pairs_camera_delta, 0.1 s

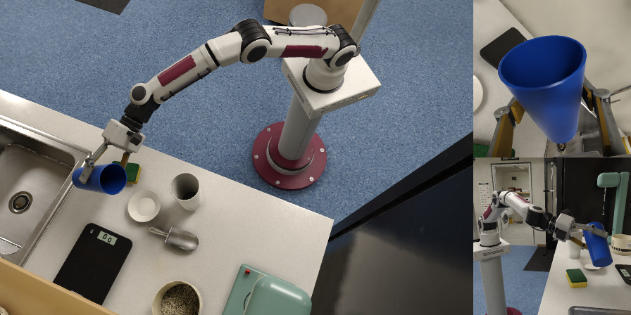R -398 68 941, -49 87 -1, -54 -31 -78, 79. Camera 1064, 0 -38 -92

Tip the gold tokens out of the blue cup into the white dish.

position x=-30 y=+14 z=+21 rotation rx=+0.3 ry=-2.9 rz=+2.0 grip=-9
